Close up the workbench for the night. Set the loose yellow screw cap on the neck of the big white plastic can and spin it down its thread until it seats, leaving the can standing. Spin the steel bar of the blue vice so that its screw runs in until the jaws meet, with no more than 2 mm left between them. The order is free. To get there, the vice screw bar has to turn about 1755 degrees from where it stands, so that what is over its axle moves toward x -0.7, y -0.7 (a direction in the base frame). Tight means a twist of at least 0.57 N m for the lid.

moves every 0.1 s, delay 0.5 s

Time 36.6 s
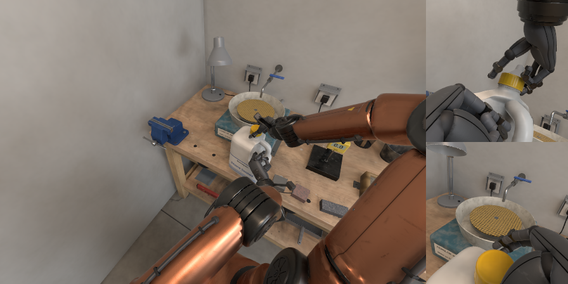C547 R540621375446580527547502588064t513501605i520577605m505577606r492534555e577535286 L550637360544509589579542456000t518463568i515460605m505464563r492466555e516583284

R499501504500466516500e504533530
R497501502499471513500e494523533
R497501501498479510500e490516529
R499500500499488505500
hold
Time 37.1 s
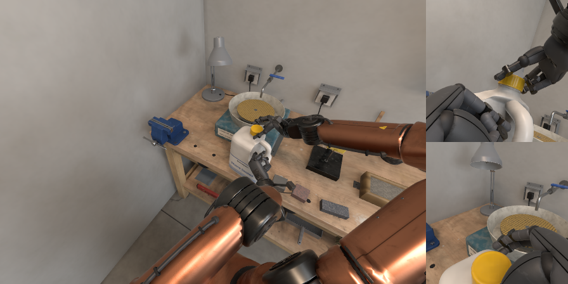C547 R540621375426567505508502600064t513501605i520577605m505577606r492534555e599555285 L549637360544509589579543456000t518463568i515460605m505464563r492466555e516583284

hold
R499499499499500500500
hold
hold
hold
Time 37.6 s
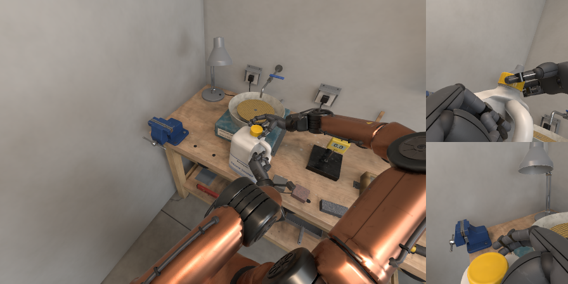C547 R540621375419551469465500594064t513501605i520577605m505577606r492534555e598567299 L550637360544509589579542456000t518463568i515460605m505464563r492466555e516583284

Re495494502
R499500499e489488505
Re486486506
Re485487507
Re485488507
